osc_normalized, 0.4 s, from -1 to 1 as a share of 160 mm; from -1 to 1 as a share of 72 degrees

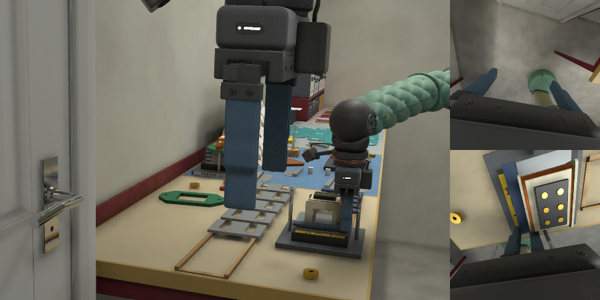R 571 -254 60, -3 0 -100, -1 -100 0, 18. L 606 470 321, 0 0 -100, 0 -100 0, 110. Base. Camera 518 893 422, 26 -95 -19, -96 -27 4

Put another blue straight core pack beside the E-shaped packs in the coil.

[0.001, -0.006, -0.005, -0.006, 0.001, 0.002, 0.40, 0.000, 0.000, 0.000, 0.000, 0.000, 0.000, -1.00, 0.000, 0.000, 0.000]
